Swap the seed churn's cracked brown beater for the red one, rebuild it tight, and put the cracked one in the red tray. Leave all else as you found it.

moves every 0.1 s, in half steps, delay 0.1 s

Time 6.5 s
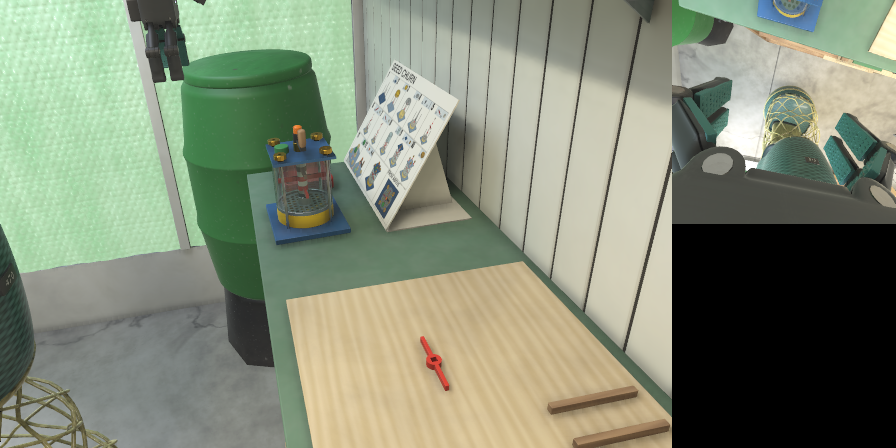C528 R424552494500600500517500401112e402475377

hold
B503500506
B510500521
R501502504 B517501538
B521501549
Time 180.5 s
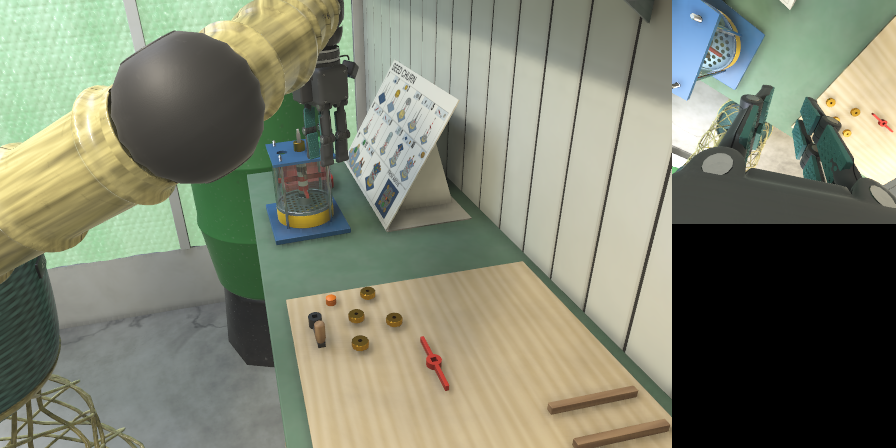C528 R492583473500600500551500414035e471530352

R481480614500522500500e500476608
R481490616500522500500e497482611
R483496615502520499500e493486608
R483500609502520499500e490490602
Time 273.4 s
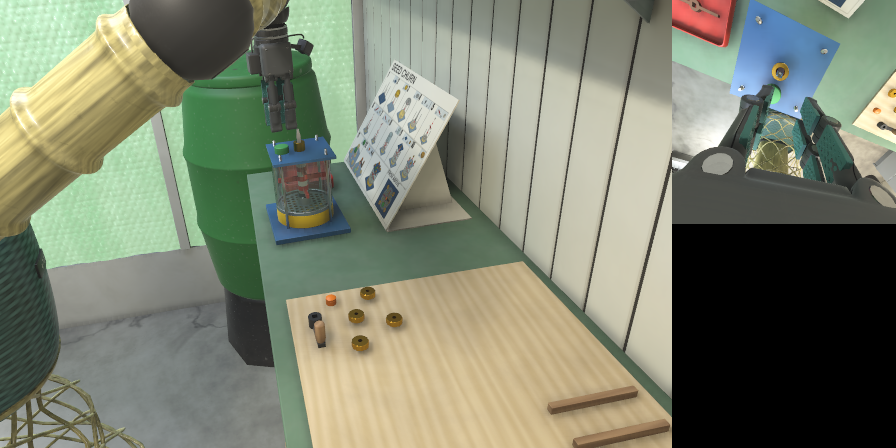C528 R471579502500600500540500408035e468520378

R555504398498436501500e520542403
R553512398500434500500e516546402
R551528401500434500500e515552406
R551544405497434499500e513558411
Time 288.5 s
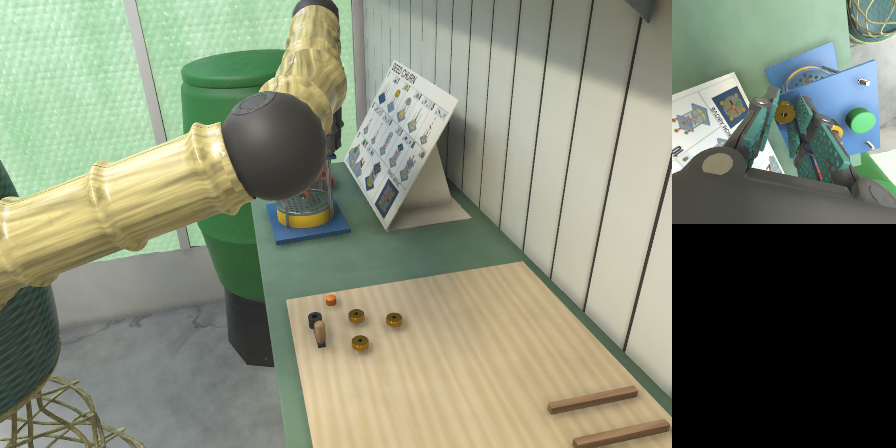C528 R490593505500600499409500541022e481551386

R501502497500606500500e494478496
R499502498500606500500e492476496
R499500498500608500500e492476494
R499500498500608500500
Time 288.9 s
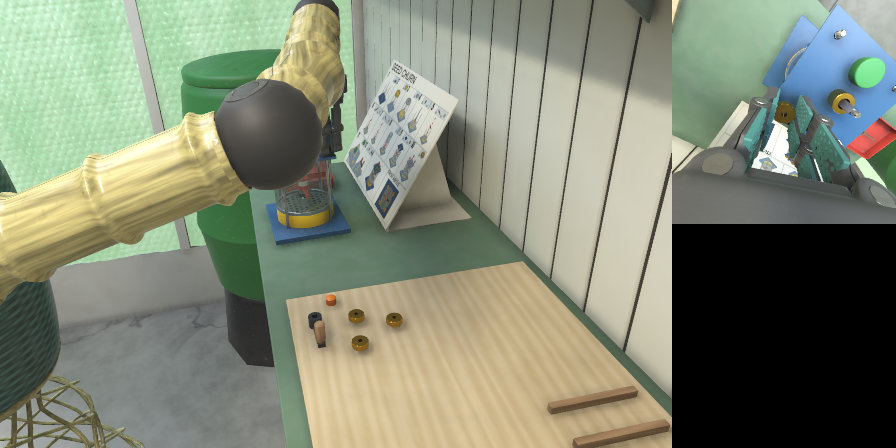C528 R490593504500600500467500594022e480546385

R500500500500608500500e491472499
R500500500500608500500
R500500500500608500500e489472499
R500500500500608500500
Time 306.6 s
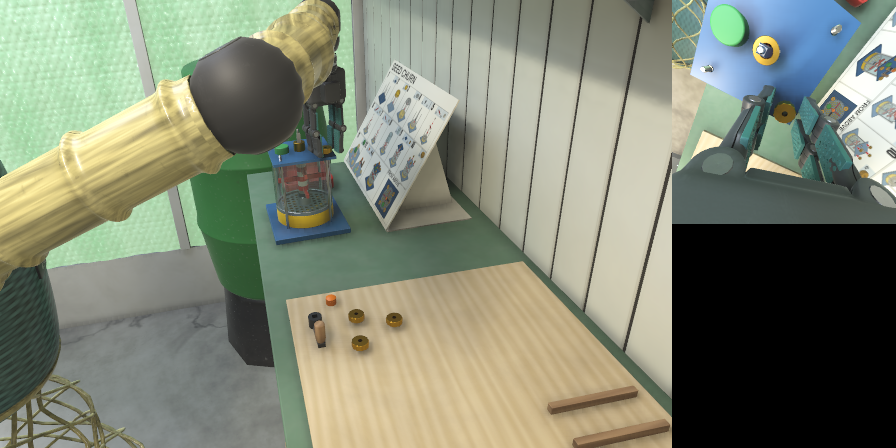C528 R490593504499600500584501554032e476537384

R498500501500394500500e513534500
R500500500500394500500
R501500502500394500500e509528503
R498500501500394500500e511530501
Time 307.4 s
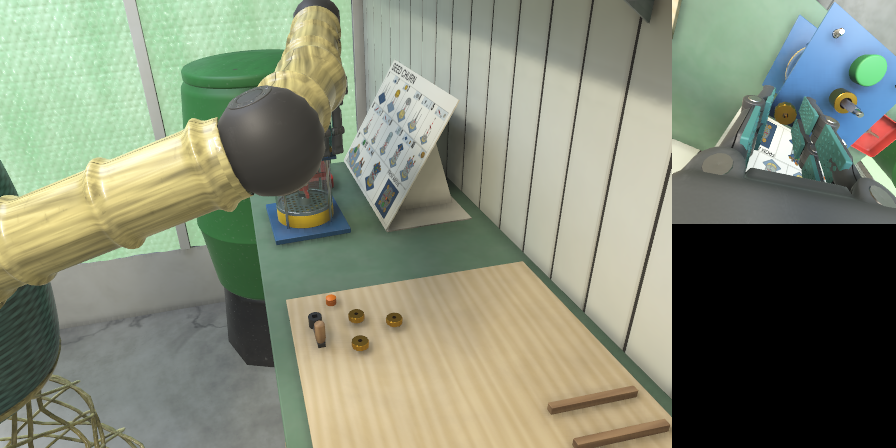C528 R490593504500600500444500583032e481549385

R500500500499404498500
R500500500500442500500
R498500501500480500500
hold
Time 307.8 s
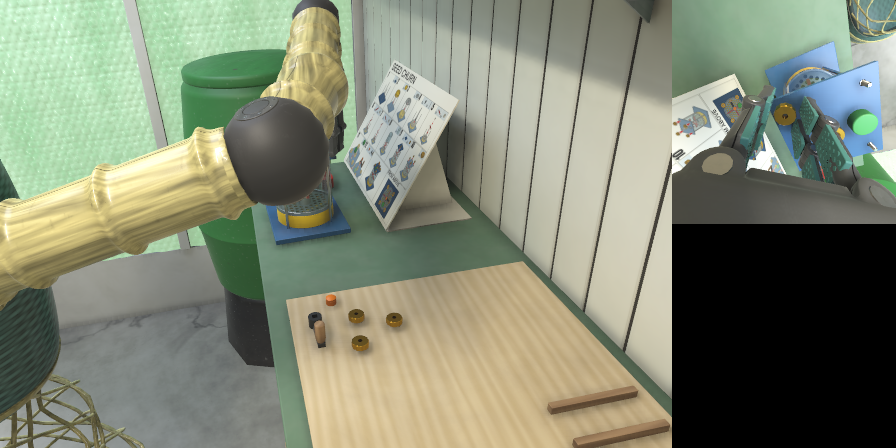C528 R490593504500600500409500541032e482552385

R500500500500500500485
hold
hold
hold
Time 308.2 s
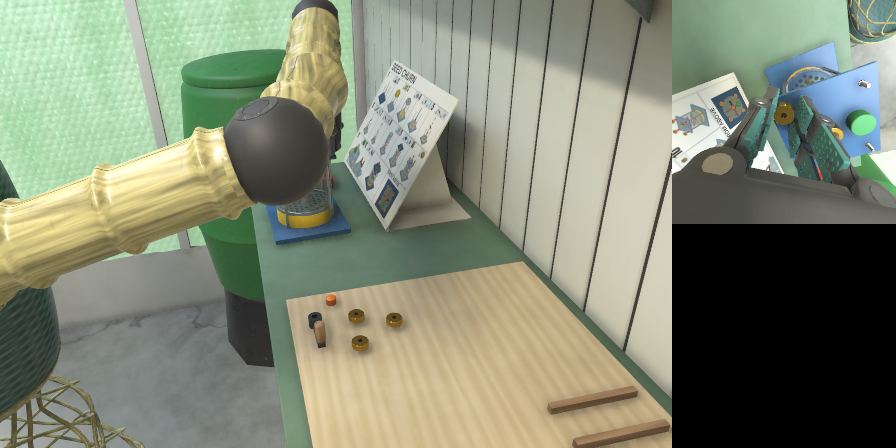C528 R490593504500600500409500541023e482552385

hold
hold
R502500499500546500490e499500498
R502500499500590500500
R502500499500606500500e493478498
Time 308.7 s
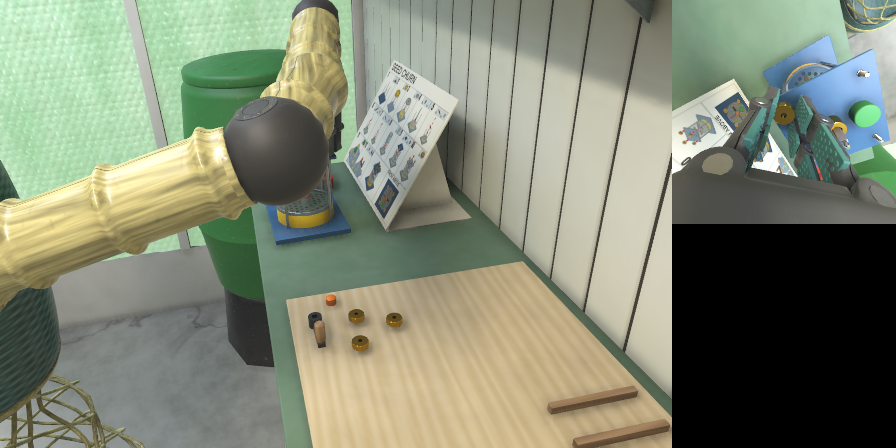C528 R490593504500600500426500567022e481551385

R501500497500608500500e494480496
R501500497498610501500
R501500497498610501500e491472499
R501500497500608500500e493478498
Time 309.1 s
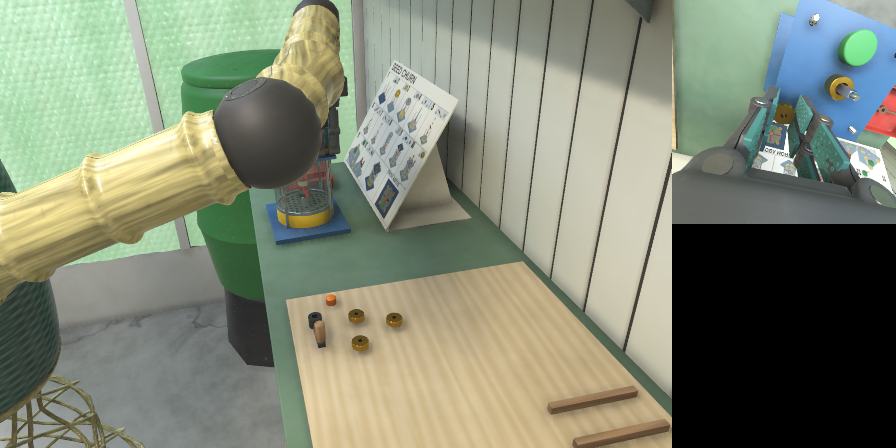C528 R490593504500600500487500599022e480547385

R501500497498608501500
R501500497498608501500e489470499
R501500497498608501500e489472499
R501500497498610501500e489472499
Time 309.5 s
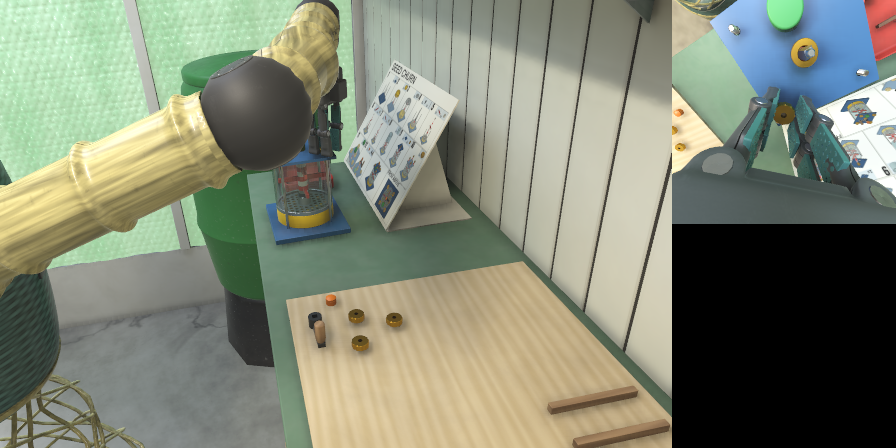C528 R490593504500600500561500579022e478541384

R501500497498610501500
R501500497498608501500e485468501
R501500497499608503500
R499500498499608503500e484468503
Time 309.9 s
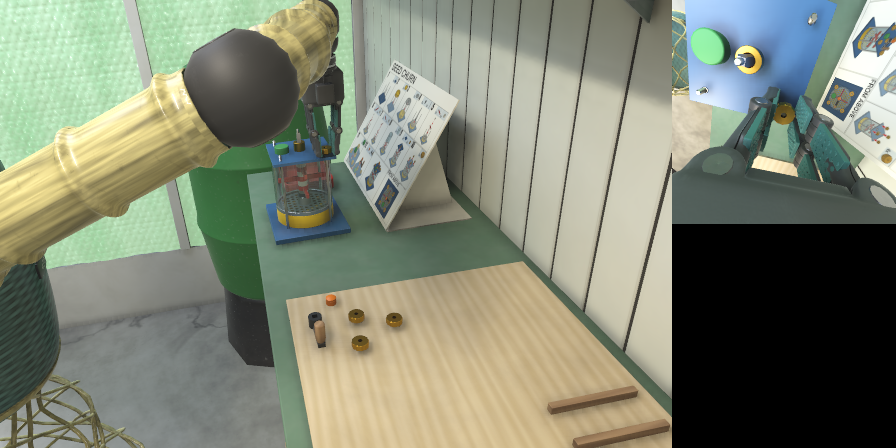C528 R490593504500600501599500512022e475535384

R499500498499610503500e484466503
R499498498499610503500e482464504
R499498498500608500500e480462504
R499498498500608500500
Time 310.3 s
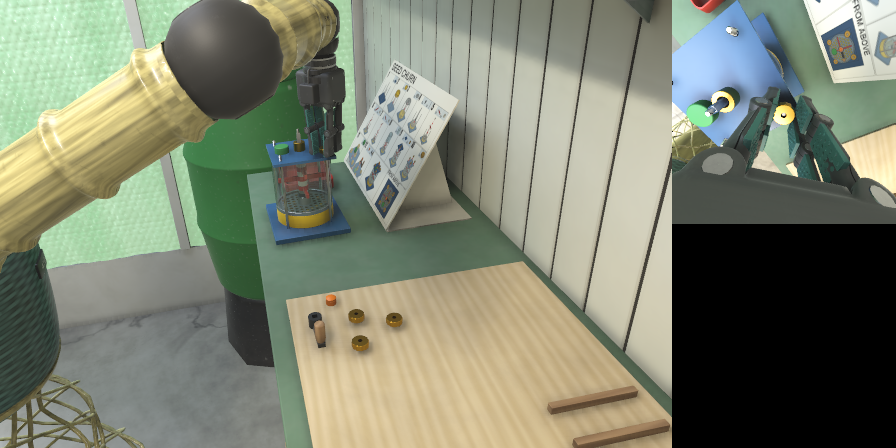C528 R490594504500600501577500437022e472527385

R499498498501608502500e475458508
R500498500501608502500e476462510
R500498500501612502500e473460513
R500498500500614500500e469456514
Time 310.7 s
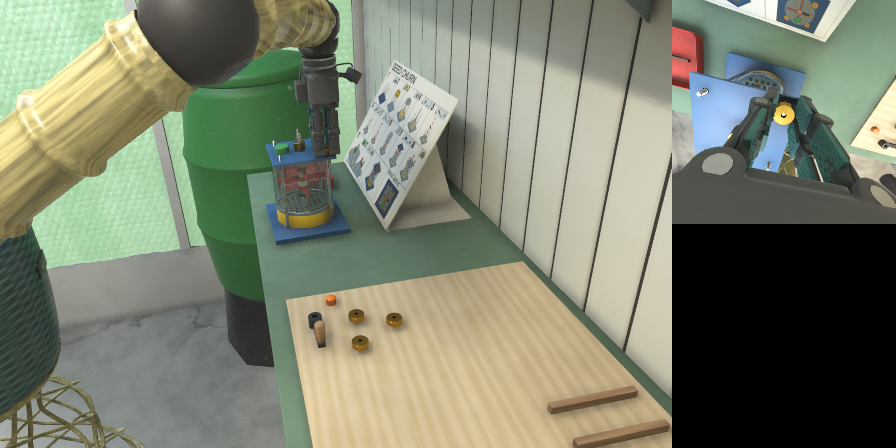C528 R490594504500600501498501400022e465516387

R500498500500614500500
R500498500498612501500e463452521
R500498500498612501500e463454523
R500498500498604501510
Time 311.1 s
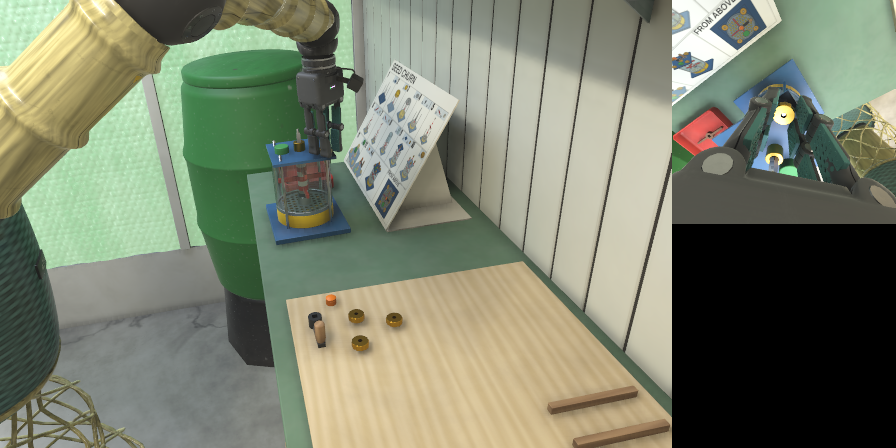C528 R490594504500600501424501435022e458507391

R500498500498566501500e474472517
R500498500500524500500
hold
R500500500500492500500
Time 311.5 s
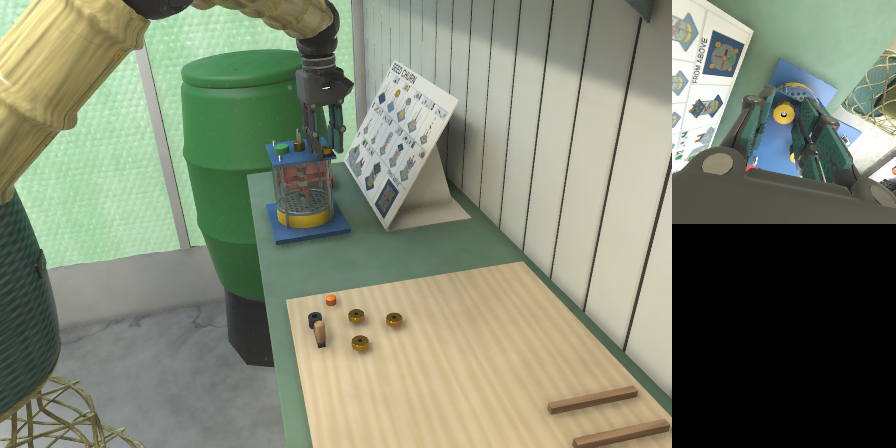C528 R490594504500600500408500460032e455503393

R499500503500454500500
R498500501499412498500e534538480
R501500497499390498500
R501500497500388500500e539548479
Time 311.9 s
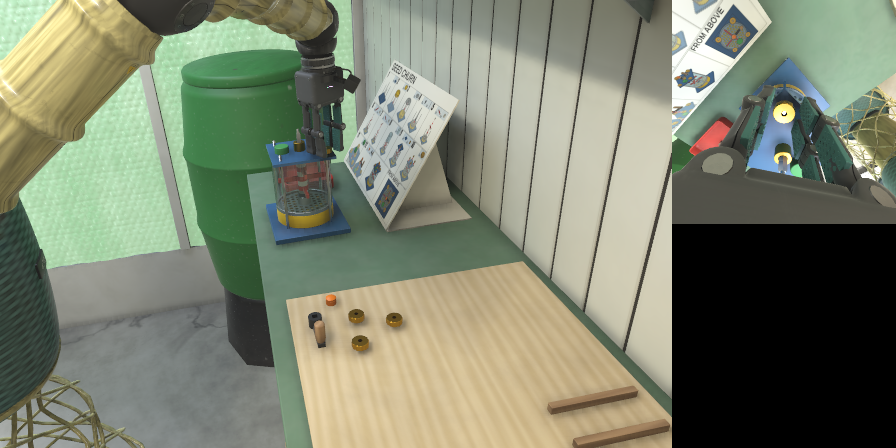C528 R490594504501600500443501418032e460509390

R499500503500388500500e539550483
R499502503500388500500
R500502500500390500500e530544488
R500500500500392500500e528546489
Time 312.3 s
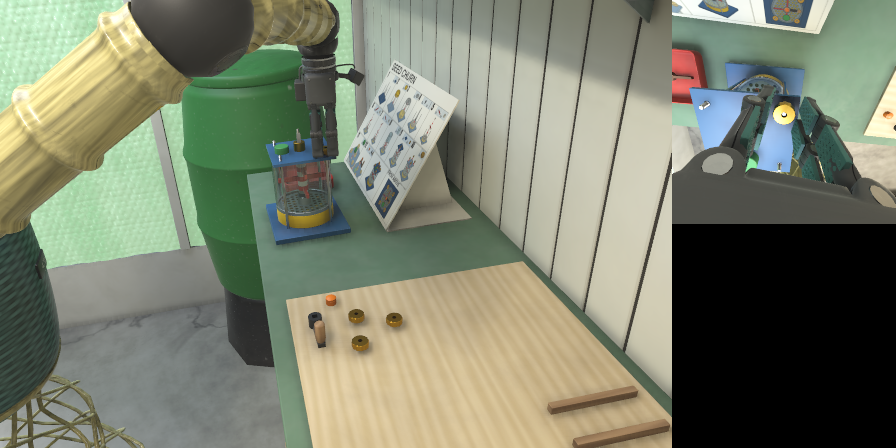C528 R490594504500600501512501401032e465517387

R500500500499394498500e527544491
R500500500499394498500
R500500500500394500500e522538495
R500500500500394500500
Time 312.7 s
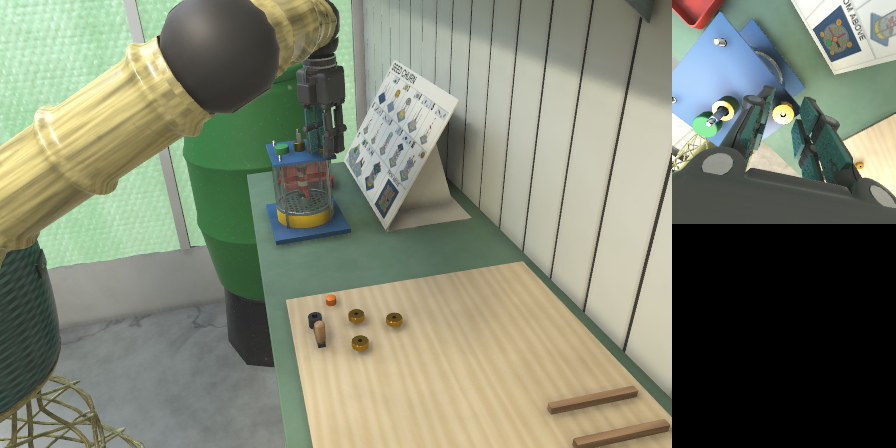C528 R490593504500600501579500439032e471525385

R500500500500394500500e518538498
R498500501500392500500e518540498
R498502501499392498500e516538499
R500500500499394498500
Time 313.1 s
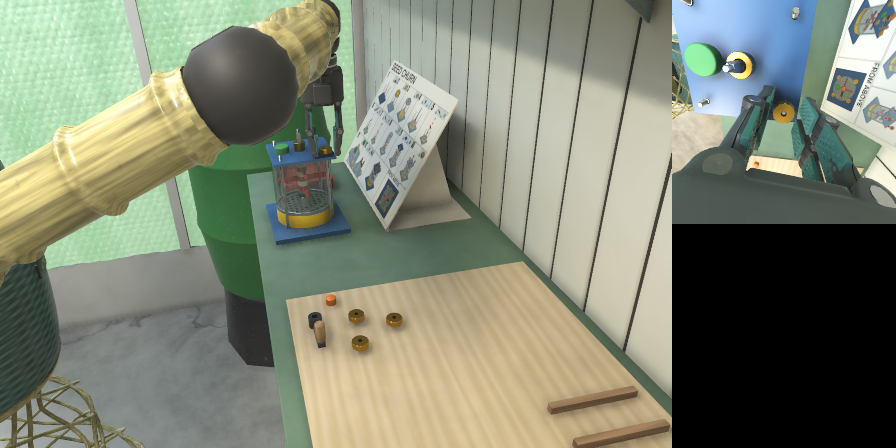C528 R490593504499600500599501515032e475534384

R500500500500394500500e513532500
R498498501500394500500
R500502500500394500500e513532502
R500500500500394500500e513534502
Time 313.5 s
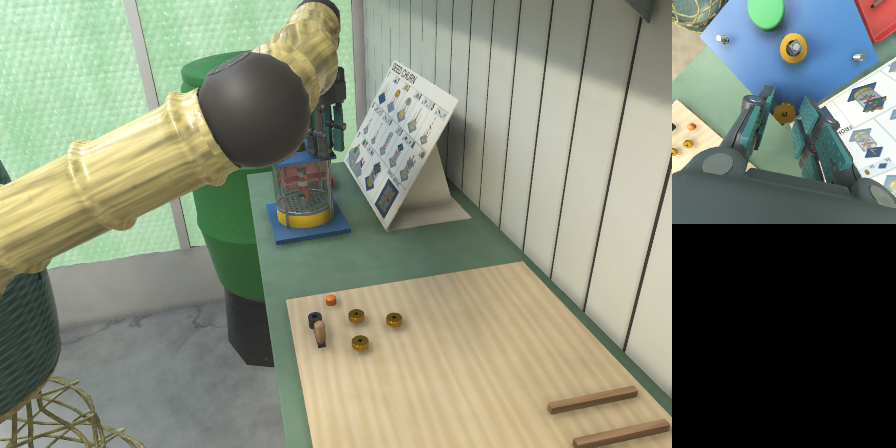C528 R490593504500600500559500581032e478540384

R500502500500392500500
R498502501500392500500e508524504
R498500501499394498500e509530503
R500500500499394498500
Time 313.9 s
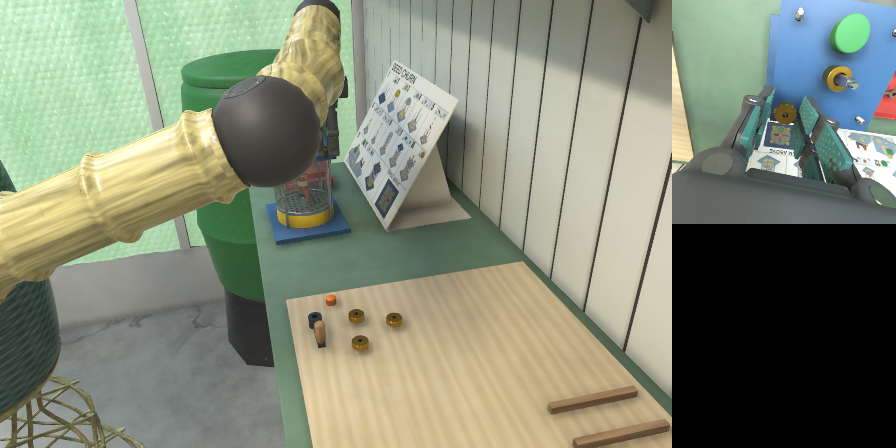C528 R490594504499600500483500599032e480546385

R500500500500394500500e507524502
R498498501500394500500
R500500500500400500500e506524500
R500500500500436500500
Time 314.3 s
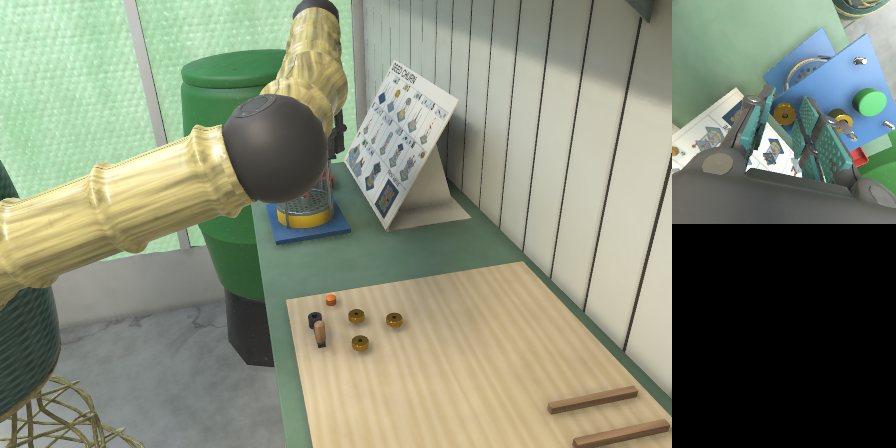C528 R490593504500600499418501558032e481551385

hold
hold
R498498501500500500468
hold
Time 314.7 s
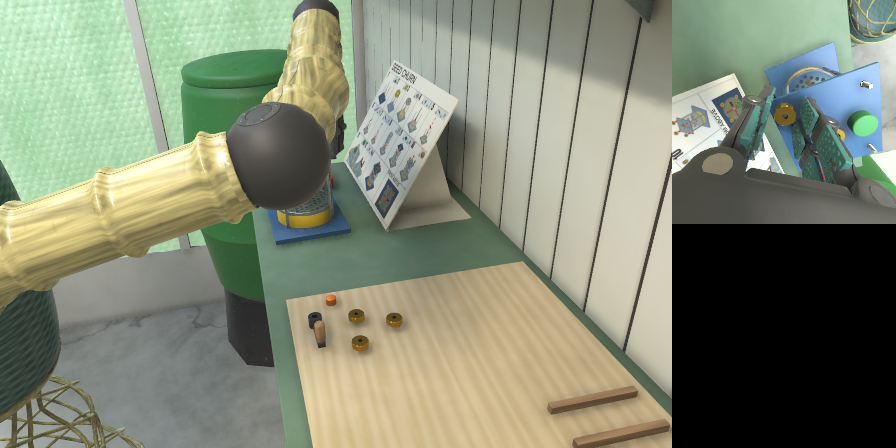C528 R490594504500600500409500541032e482554385

hold
hold
hold
hold
R502500499500546500500e497492499
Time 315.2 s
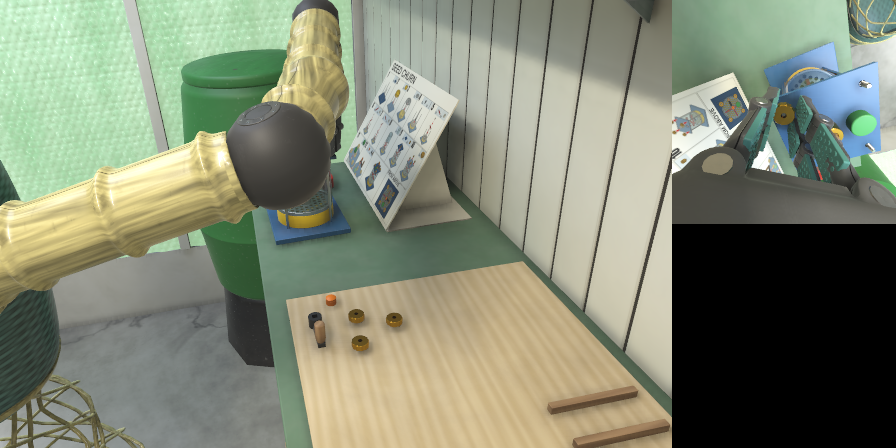C528 R490594504500600500409500541022e482554385

R502500499500590500500e495482497
R502500499500606500500e495480497
R502500499500608500500
R502500499500608500500e492474496
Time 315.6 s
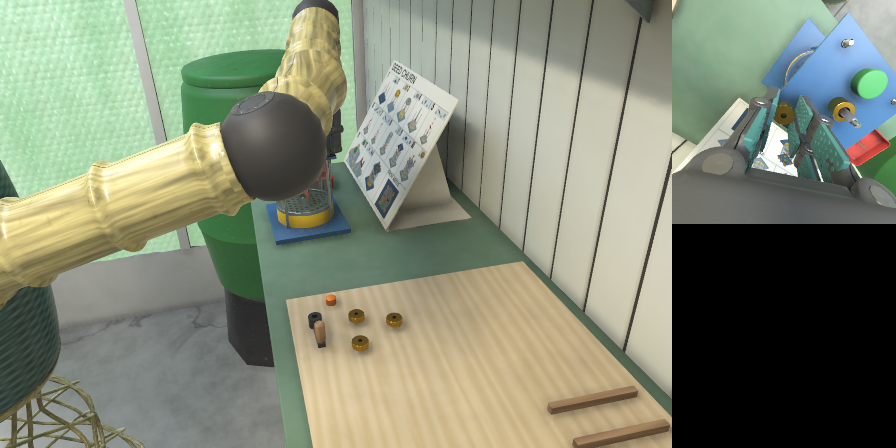C528 R490594504500600500449500586022e481551385

R501500497500608500500e493476498
R501500497500608500500e493476498
R501500497498608501500
R501500497498608501500e489472499
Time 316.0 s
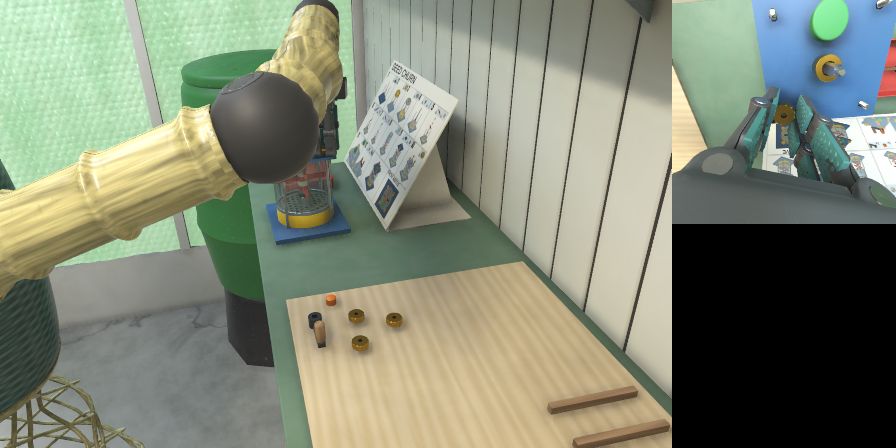C528 R490594504500600500535500594022e479543384

R501500497498608501500
R501500497498608501500e489472499
R501500497498608501500
R501500497498608501500e487470500
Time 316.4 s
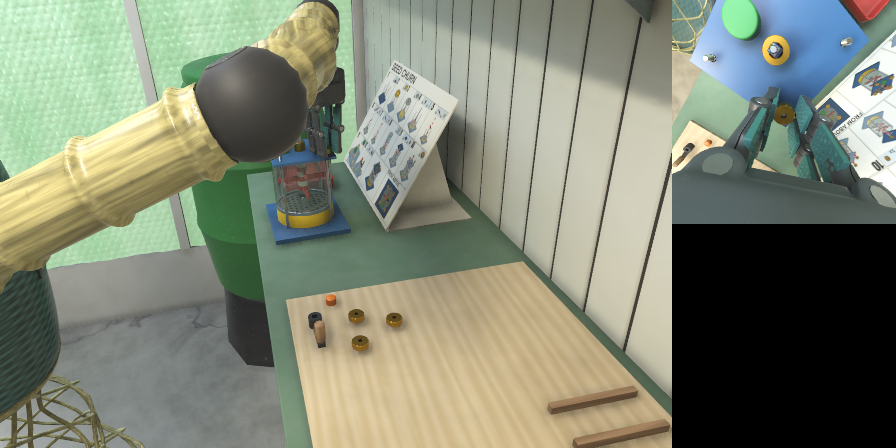C528 R490594504500600501587500550022e477539384

R501500497498610501500
R501500497499610503500e484466501
R499500498499608503500e484468501
R499498498499608503500e484468501
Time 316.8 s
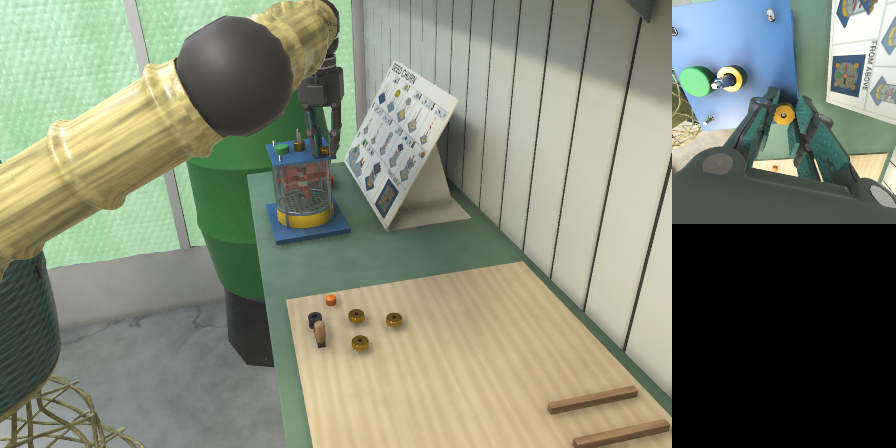C528 R490594504500600501596500472022e474532384

R499498498500604500500
R499498498500586500500e484470503
R499498498500568500500
R499498498499560503500
